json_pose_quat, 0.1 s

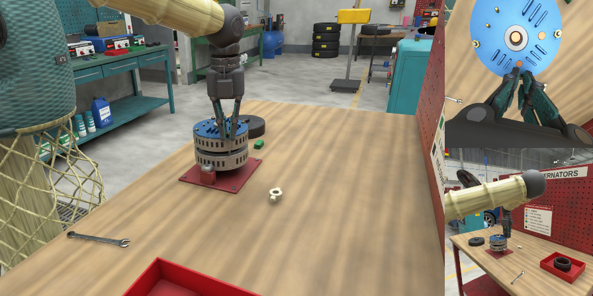R 743 -272 149, 1 0 -100, 100 1 1, 9. Camera 802 -954 424, -10 90 -42, 100 9 -4
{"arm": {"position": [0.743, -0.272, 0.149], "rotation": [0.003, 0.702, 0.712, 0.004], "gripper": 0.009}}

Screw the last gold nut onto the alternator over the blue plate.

{"arm": {"position": [0.739, -0.272, 0.149], "rotation": [0.004, 0.840, 0.543, -0.001], "gripper": 0.006}}
